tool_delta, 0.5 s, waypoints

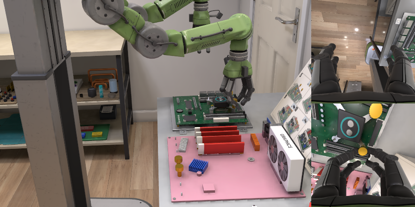R 259 522 1172, 1 100 -2, 95 0 31, 18, tips 18 -18 147, 18 17 147, -18 13 146, -18 -14 146. L 174 420 1534, 0 100 0, 6 0 -100, 126, tips 18 74 147, 18 -74 147, -18 -74 147, -18 74 147. Base. Camera 588, -2 41 91, 100 4 0

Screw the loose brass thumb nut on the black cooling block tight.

R502493500500500549484t501506498i499494498m500497499r500503499 L500500500500500500500 B500500500
